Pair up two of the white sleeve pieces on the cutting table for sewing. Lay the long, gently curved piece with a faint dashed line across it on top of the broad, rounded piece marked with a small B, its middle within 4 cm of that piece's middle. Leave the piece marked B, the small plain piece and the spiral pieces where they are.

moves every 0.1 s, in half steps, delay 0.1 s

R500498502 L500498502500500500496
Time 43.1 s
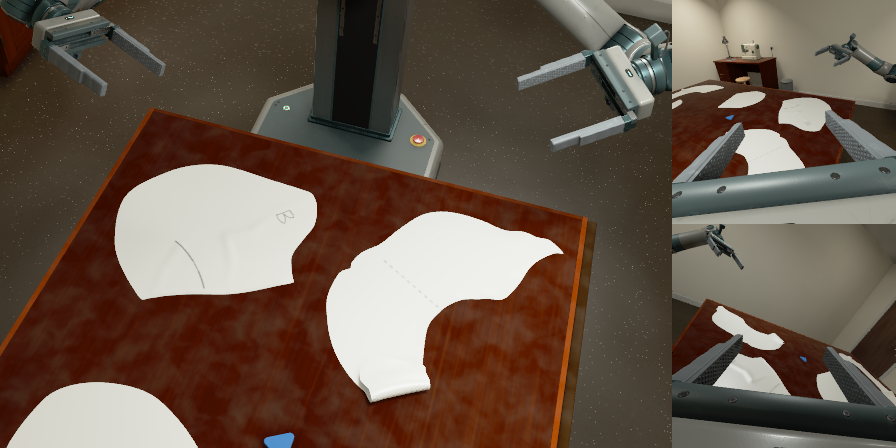C552 R428745515578512439445466424128e382780630 L595739497406525475473493596128e664774580

L492504497500498498500
L480512487501498496492
L457528474503494490500
L437542457506492487491
L421554445506488483500
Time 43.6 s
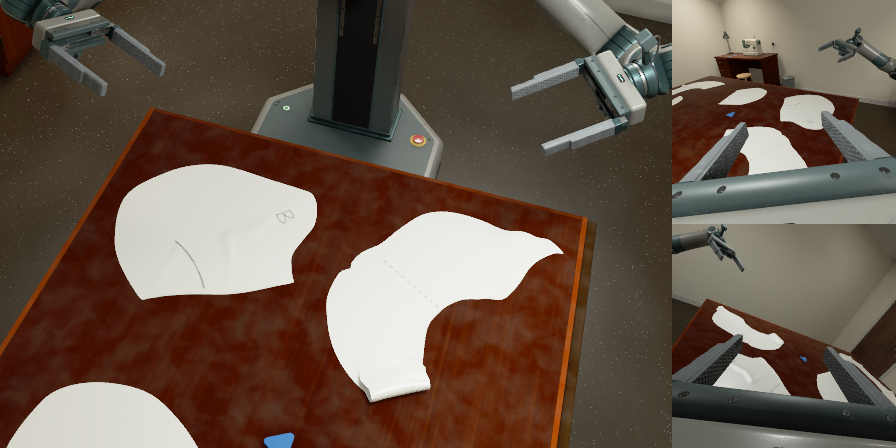C552 R428745515578512439445466424128e382779630 L591742494408528474471493595107e663774579

L411562440507488481490
L407566437507486481500
L406566435507486481491e444506438
L406566433507486479500e436508435
L406566433507486479491e428508432
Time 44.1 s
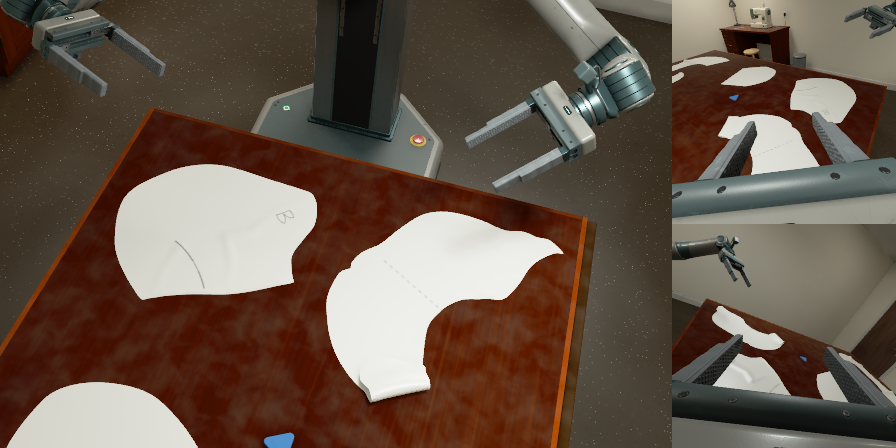C552 R428745515578512439445466424128e382779630 L572756480415542468461493592088e656773570

L406566433507486479500
L406564435507486479491
L406564435507486479500
L406564435507486479490
L406566435507486479500
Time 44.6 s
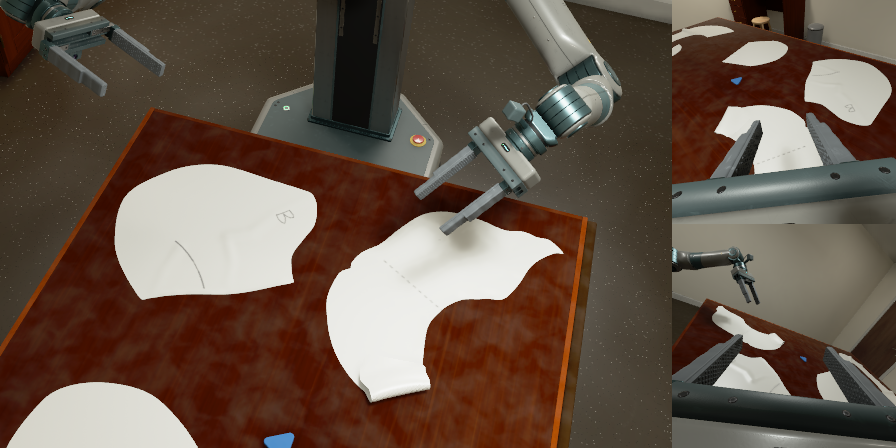C552 R428745515578512439445466424128e382779630 L552771466426557463452494588060e641774555

L408566435507486479489
L410568436507484479500
L412570436507484477493
L415574440507486479500
L421576445504488482496
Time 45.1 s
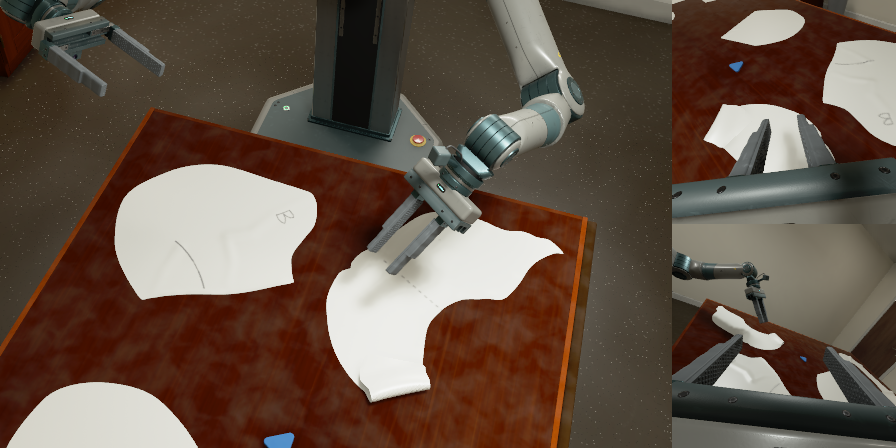C552 R428745515578512439445466424128e382779630 L532786451440570460443498582042e620773543

L430578450504490488500
L437578455e409512484
L450570463
L463560475
L480540485
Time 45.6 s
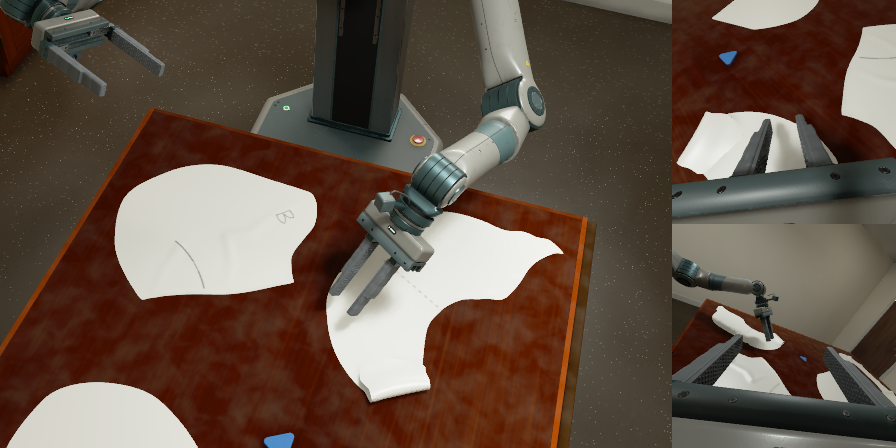C552 R428745515578512439445466424128e382780630 L518802441447575460439500579038e600774537

L491520495498500500497
hold
hold
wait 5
L504496503
hold
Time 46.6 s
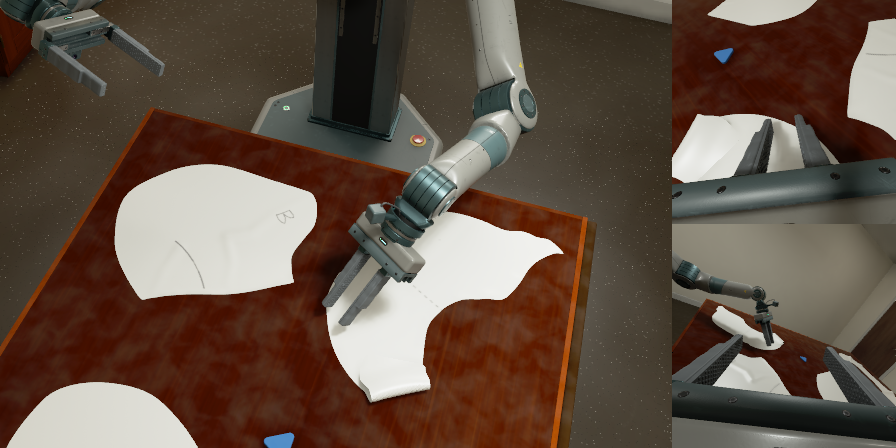C552 R428745515578512439445466424128e382780630 L516806440447574459439500579035e597775538

L504496503
L502496502
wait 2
L502498502
L502502502
L500508502502500500500
L500510502
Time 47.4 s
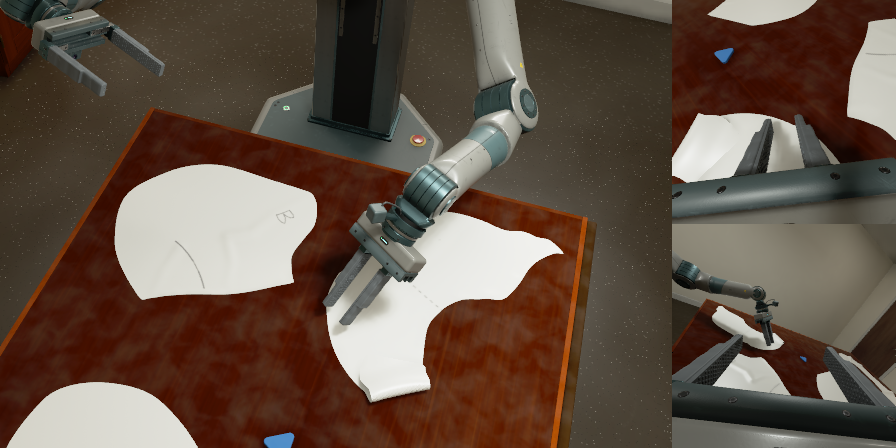C552 R428745515578512439445466424128e382780630 L517806440447574459439500579035e597775538

L500512502
L502512500
L502512502
L502510502
L502510502
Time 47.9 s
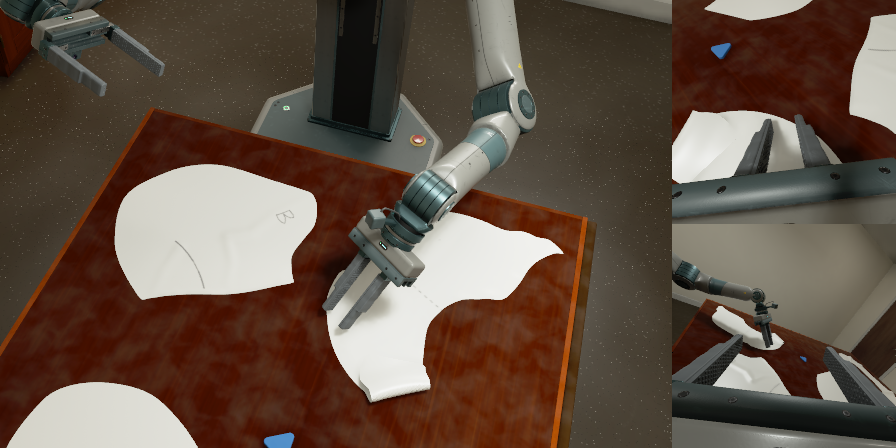C552 R428745515578512439445466424128e382780630 L516809440447575460439499579035e596776538

L502512500
L500512500
L500512502
L502498502
hold
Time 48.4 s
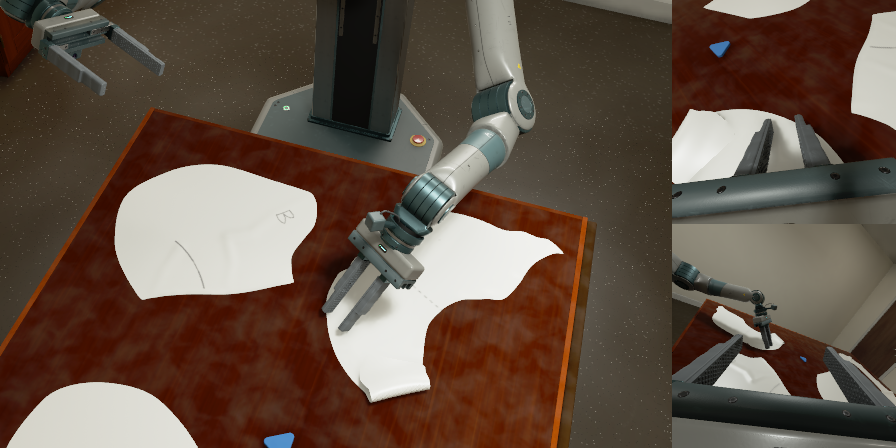C552 R428745515578511439445466424128e382780630 L516810440447574459439500579035e596777538

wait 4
L502500502
L502502502
L502504502
L502504502500500500490
L502506502500500500490
L502508502500500500490
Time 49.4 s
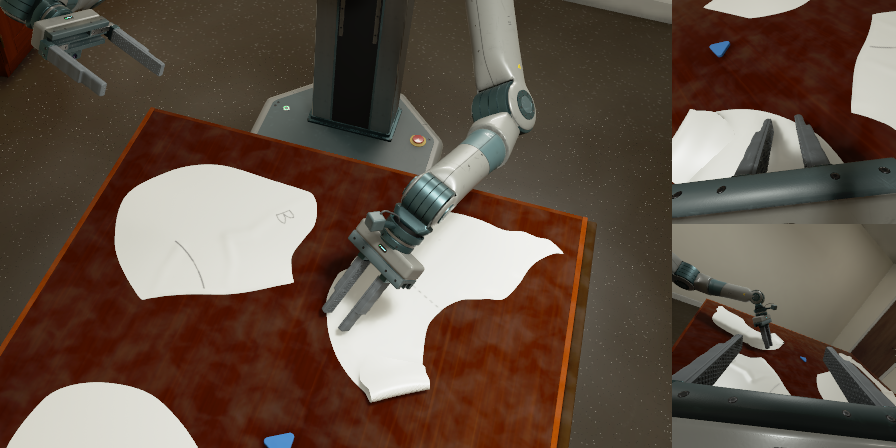C552 R428745515578512439445466424128e382780630 L516810440447574459439500579025e596777538

L502508502500500498490
L502508502502500498490
L502508502502500498492
L502508502502500500492
L502498502500500500495
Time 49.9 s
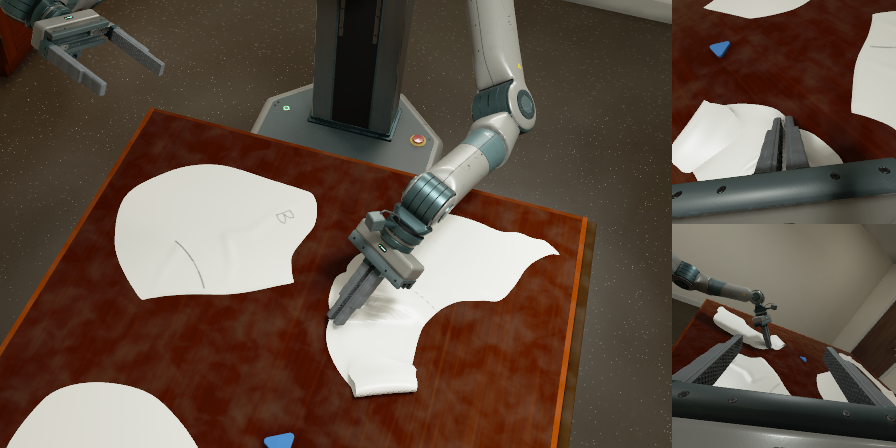C552 R428745515578512439445466424128e382780630 L516810440447574459439500579005e596777538

L502486502
L497470506
L493454509
L493460509
hold
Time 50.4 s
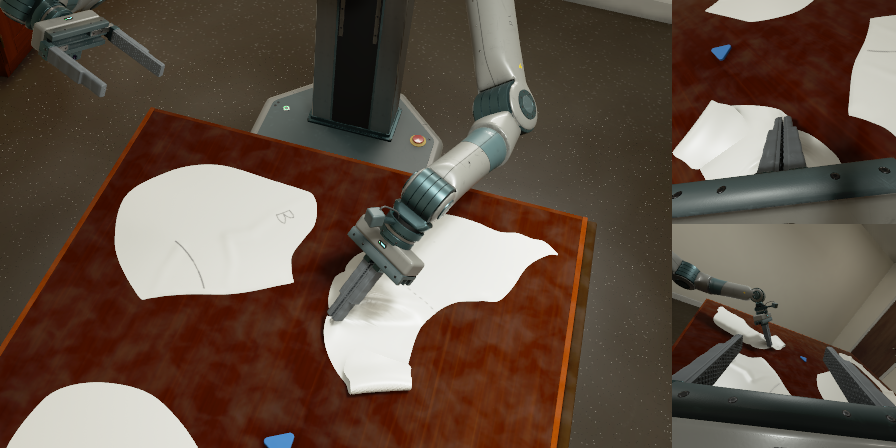C552 R428745515578512439445466424128e382780630 L516807440447574459439500579002e597775538

hold
hold
hold
hold
L487496510500504500500
L471496522500508498500
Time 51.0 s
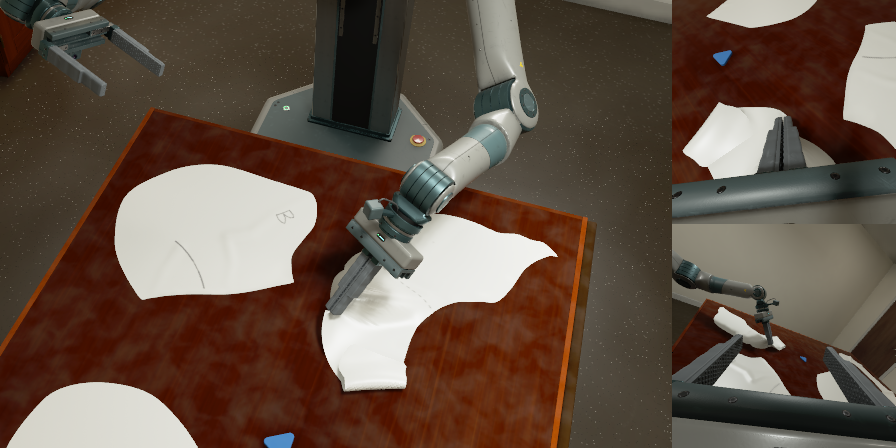C552 R428745515578512439445466424128e382780630 L515804441447575459439500579002e597774537

L446496539502516498500
L428496553502520498500
L410496567502524500500
L397496575500526500500
L392496581500526500500e443510501
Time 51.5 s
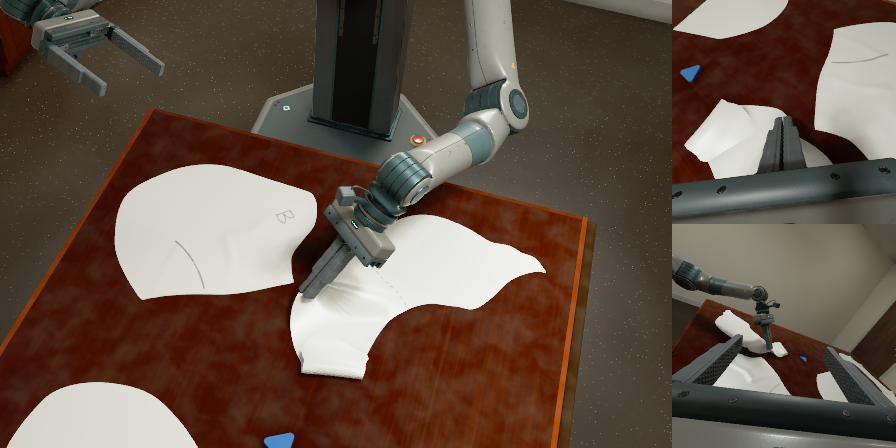C552 R428745515578512439445466424128e382780630 L501804450443575467449500586002e592775537

L390498582500526500500e437510502
L390498582502524500500e433508503
L390498580500524500500e431506503
L390496580500522500500
L390496580500520500500
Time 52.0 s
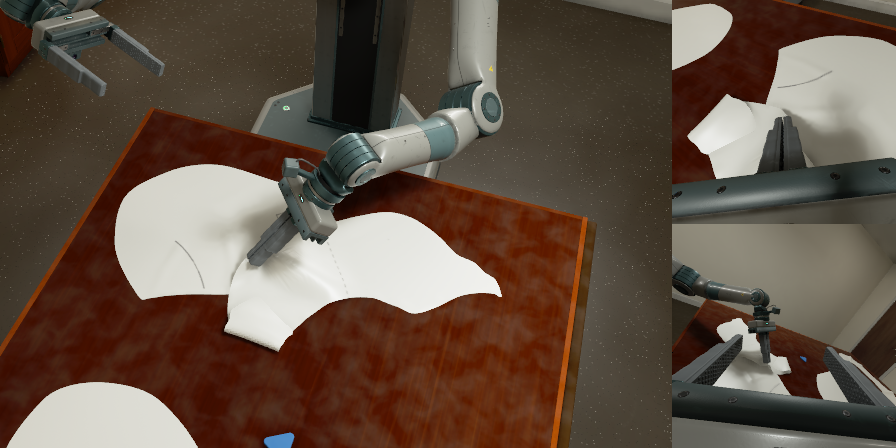C552 R428745515578512439445466424128e382779630 L477804467439576478466500594002e580777538

L390496580500518500500
L390498580500516500500
L392498581500516502500
L392498581500514502500
L397500577500512502500e420504522
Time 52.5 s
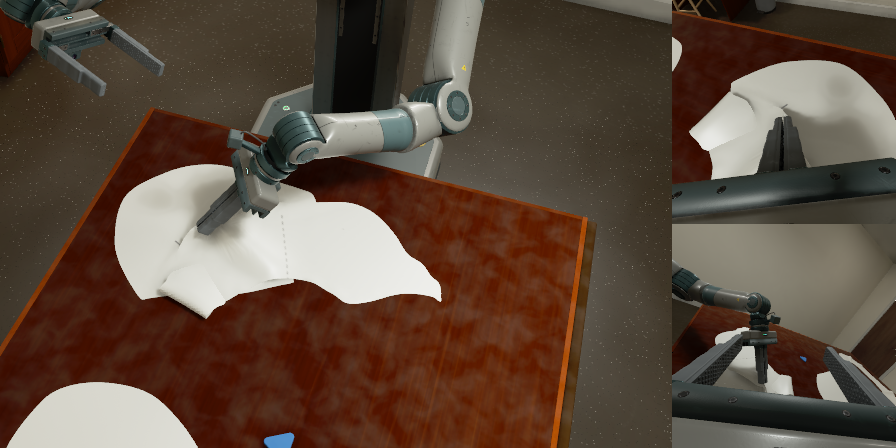C552 R428745515578512439445466424128e382780630 L453804484436576486478500598002e566777539

L401504574500512502500
L410510567500510502500
L417514562500508502500
L422516558500506502500
L428518553500506502500
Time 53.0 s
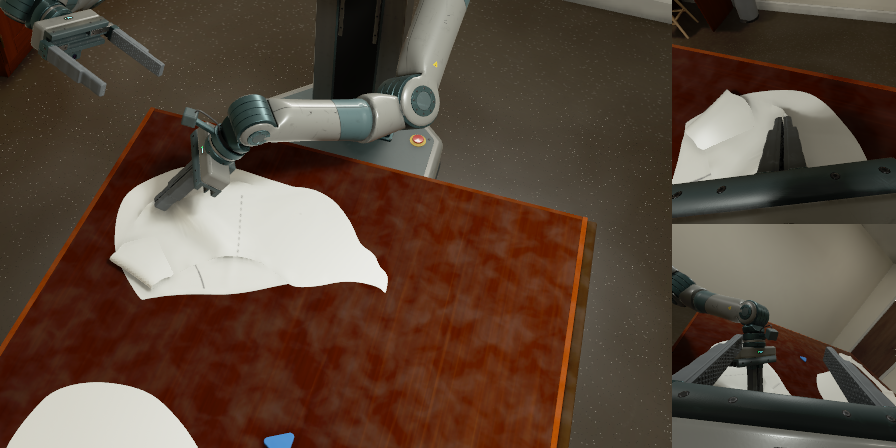C552 R428745515578512439445466424128e382779630 L433806499435575491486500599002e550778544

L442514545
L459512533
L477506519
hold
hold
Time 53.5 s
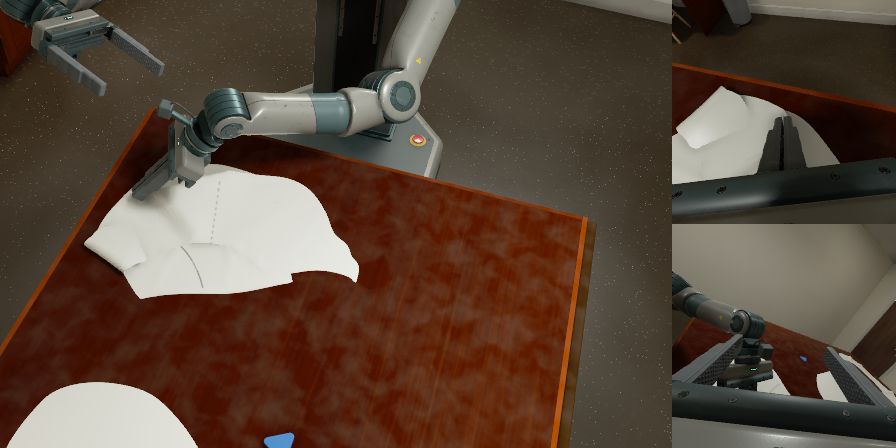C552 R428745515578512439445466424128e382779630 L422809506434575492488500599002e542778547

L502498502500502500500
hold
hold
hold
L502498502500500500534
hold
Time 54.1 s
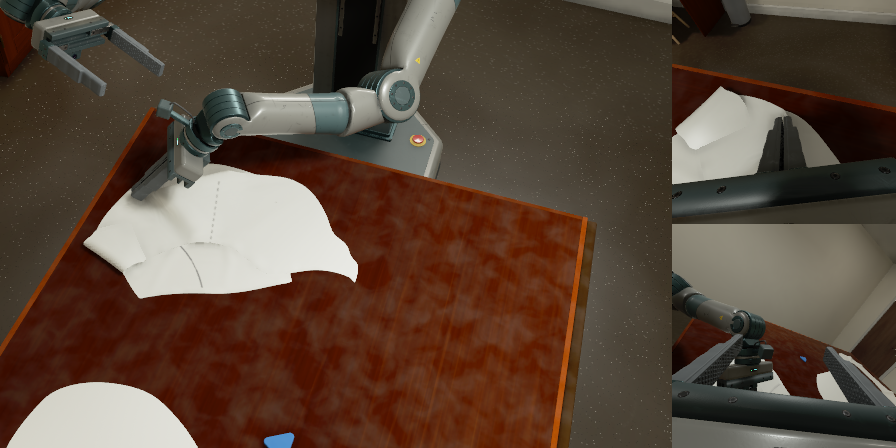C552 R428745515578511439445466424128e382780630 L422809506434575493489500599002e541778547

L502496502
hold
L504494501500500502504
L504494501
L506488501500500500506
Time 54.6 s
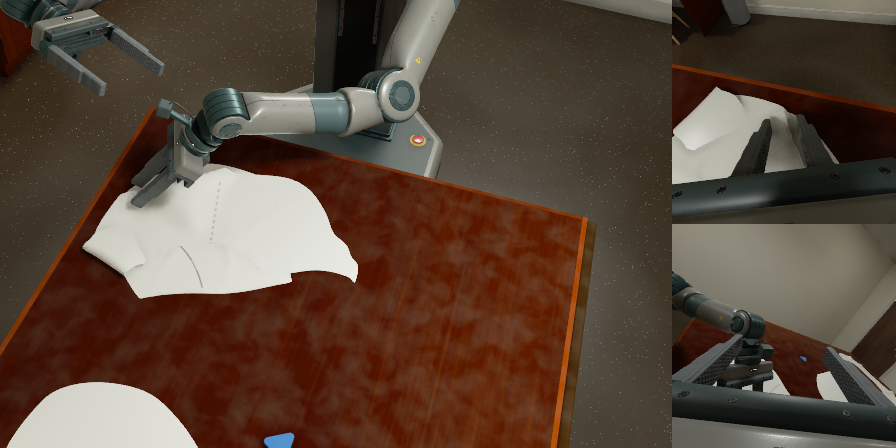C552 R428745515578511439445466424128e382780630 L422809506434575493489500599040e541778547

L508476501
L514456502500500500511
L524438503
L537422507500500500522e520484483
L551414509
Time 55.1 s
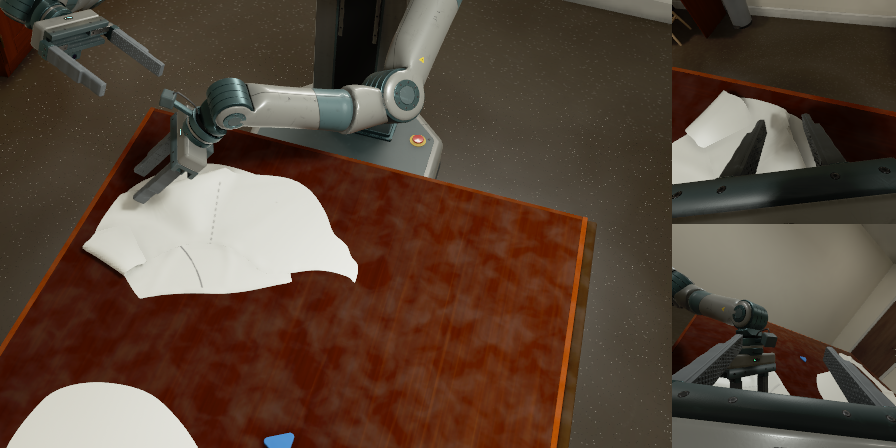C552 R428745515578511439445466424128e382780630 L425802506434575492488500599070e543776546

L563410508500500500523
L572410507
L573412510500500500518
L571418511
L561430510500500500507
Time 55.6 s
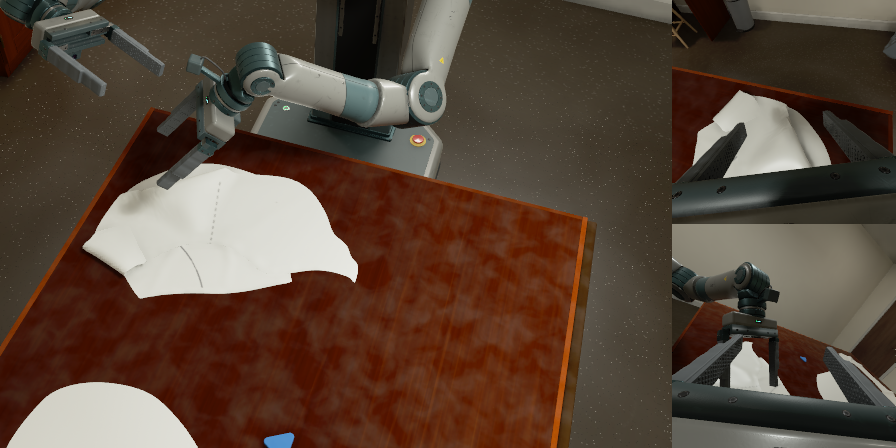C552 R428745515578511439445466424128e382779630 L438783508434575492488500599121e553772540

L548446506
L529466506
hold
hold
hold
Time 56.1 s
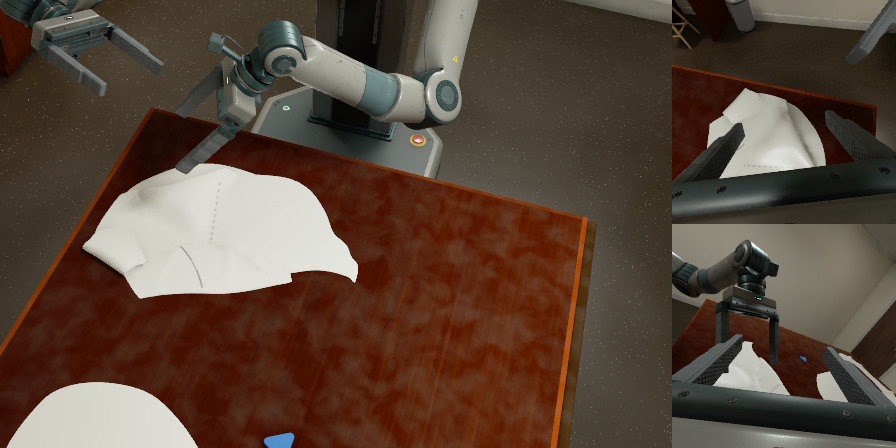C552 R428745515578511439445466424128e382780630 L446774509434575492488500599128e559769537

hold
hold
hold
hold
hold
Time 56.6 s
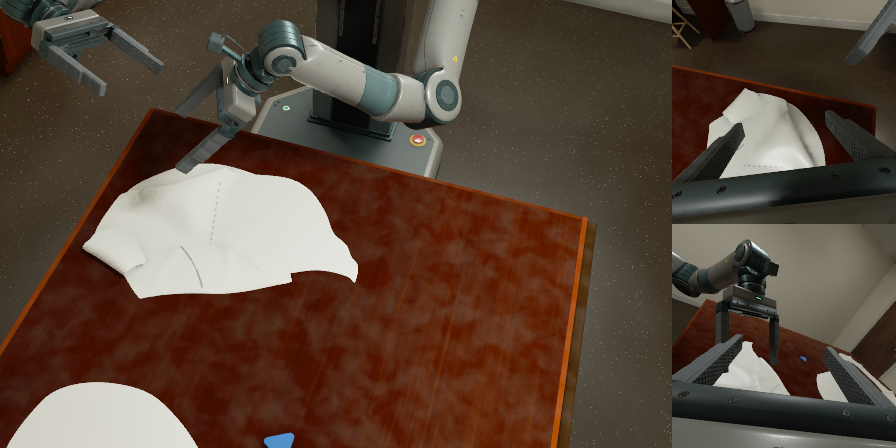C552 R428745515578512439445466424128e382779630 L446774509434575492488500599128e559769537

hold
hold
hold
hold
hold
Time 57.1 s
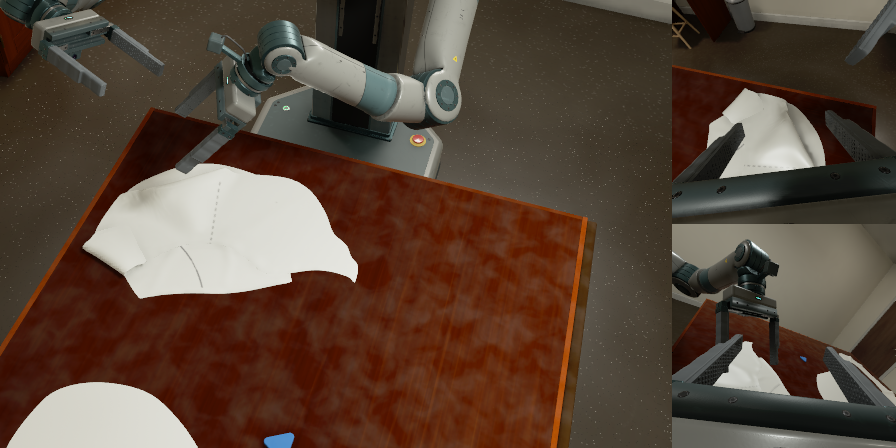C552 R428745515578512439445466424128e382779630 L446774509434575492488500599128e559769537

done
